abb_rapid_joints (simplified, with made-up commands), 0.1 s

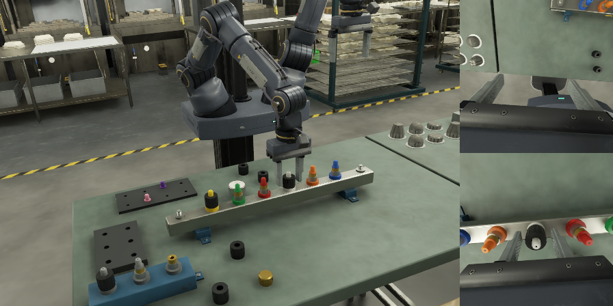R joints -15 60 -8 71 -16 55 20, 584 -104 919, 0 0 -100, 0 -100 0, 50. L joints -12 7 4 97 -20 82 19, 395 208 1186, 0 0 -100, 0 -100 0, 110. Torso joints 586. Base. Camera 1429 -552 1437, -86 29 -41, 34 94 -7
T_ROB_R: MoveAbsJ [-14.8,59.6,-8.3,70.6,-15.6,54.7,19.8], v10, fine, tool0;
T_ROB_R: g_MoveTo 49.9;
T_ROB_L: MoveAbsJ [-11.6,7.0,3.7,97.3,-20.0,81.7,19.2], v10, fine, tool0;
T_ROB_L: g_MoveTo 110.0;
Set_torso [585.6];
Set_base [0.0,0.0,0.0];

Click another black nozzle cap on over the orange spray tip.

T_ROB_R: MoveAbsJ [-15.2,58.4,-8.3,70.4,-15.5,56.1,19.7], v50, fine, tool0;
